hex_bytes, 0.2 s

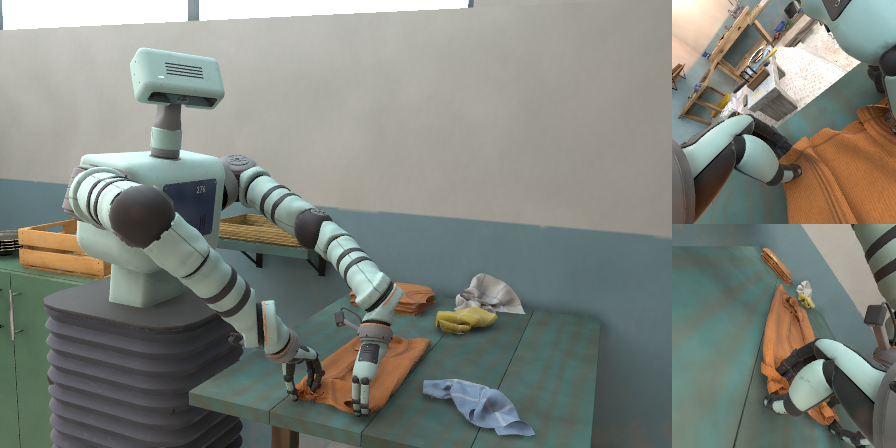R -48 508 1126, 9 99 10, 69 -13 71, 25, tips 12 17 104, 18 56 105, 4 53 105. L 62 509 1067, 2 99 10, 20 -10 97, 16, tips 13 -25 105, 17 -55 106, 4 -53 105. Base. Camera 1324, 0 16 99, 100 -3 0

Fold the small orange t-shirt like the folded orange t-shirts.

809818803800800800E158007C88038007F48008007D6801806818802800800800EB77FF7DC80180083580480082A801800800800
